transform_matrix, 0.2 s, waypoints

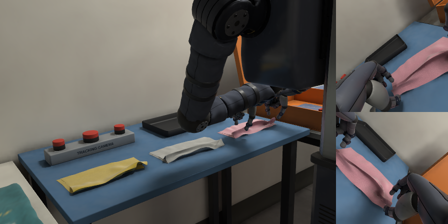R 378 -316 50, 21 2 -98, 95 23 21, 15, tips 15 26 125, 15 68 126, 6 43 74, -10 40 66, -21 39 59. L 366 -125 50, 20 0 -98, -98 -8 -20, 20, tips 15 -22 124, 15 -70 125, 7 -44 74, -10 -41 66, -22 -39 60. Base. Camera -507 734 441, 82 -51 -26, -54 -84 -6
right matrix: -0.233 0.949 0.214 0.378 0.972 0.235 0.016 -0.316 -0.035 0.212 -0.977 0.050; gripper: 0.015; thumb: 0.015 0.026 0.125; index: 0.015 0.068 0.126; middle: 0.006 0.043 0.074; ring: -0.010 0.040 0.066; little: -0.021 0.039 0.059
left matrix: 0.083 -0.975 0.204 0.366 -0.996 -0.085 0.002 -0.125 0.016 -0.204 -0.979 0.050; gripper: 0.020; thumb: 0.015 -0.022 0.124; index: 0.015 -0.070 0.125; middle: 0.007 -0.044 0.074; ring: -0.010 -0.041 0.066; little: -0.022 -0.039 0.060
base: 0.000 0.000 0.000

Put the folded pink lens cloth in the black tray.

right matrix: -0.262 0.961 0.091 0.396 0.965 0.262 0.015 -0.316 -0.009 0.092 -0.996 0.053; gripper: 0.000; thumb: 0.015 0.036 0.122; index: 0.016 0.059 0.123; middle: 0.006 0.043 0.073; ring: -0.010 0.040 0.065
left matrix: 0.018 -0.996 0.087 0.381 -1.000 -0.019 -0.011 -0.122 0.013 -0.087 -0.996 0.054; gripper: 0.013; thumb: 0.015 -0.025 0.124; index: 0.015 -0.066 0.126; middle: 0.006 -0.044 0.074; ring: -0.010 -0.040 0.066; little: -0.021 -0.039 0.060
